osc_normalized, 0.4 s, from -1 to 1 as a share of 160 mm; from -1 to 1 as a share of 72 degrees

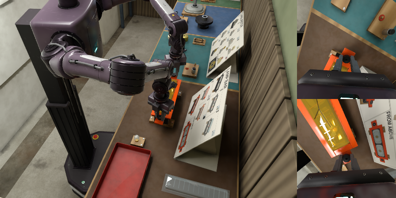R 422 -147 108, 0 0 -100, 84 -55 0, 23. L 488 170 108, 0 0 -100, 98 21 0, 23. Base. Camera 415 -850 950, -5 69 -72, 100 7 0

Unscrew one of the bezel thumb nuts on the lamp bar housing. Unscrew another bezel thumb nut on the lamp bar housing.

[0.003, -0.002, 0.001, 0.001, -0.001, 0.714, 0.74, 0.001, 0.001, 0.001, 0.002, 0.000, 0.708, 0.73, 0.000, 0.000, 0.000]
